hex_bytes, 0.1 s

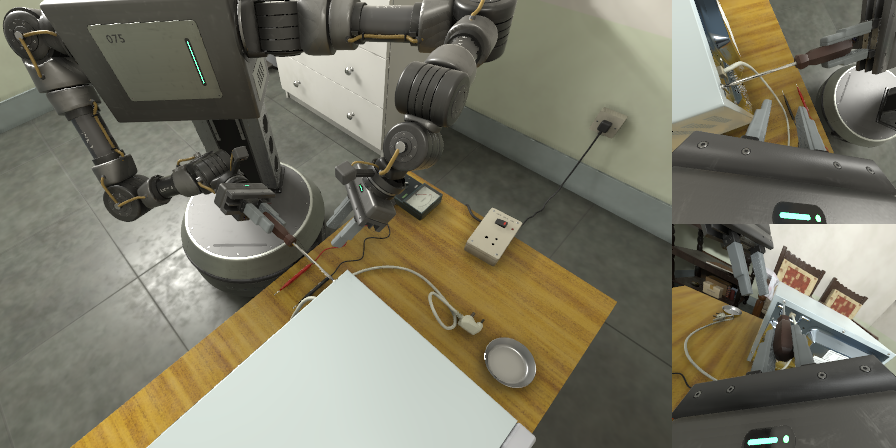R -153 549 399, 69 1 -73, -56 -63 -54, 22. L -30 534 368, -61 77 -19, -21 8 97, 35. Camera 801, -5 81 58, 100 6 0

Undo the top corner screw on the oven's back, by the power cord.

8007FF8007F28075EBE35800800800800800800AE5
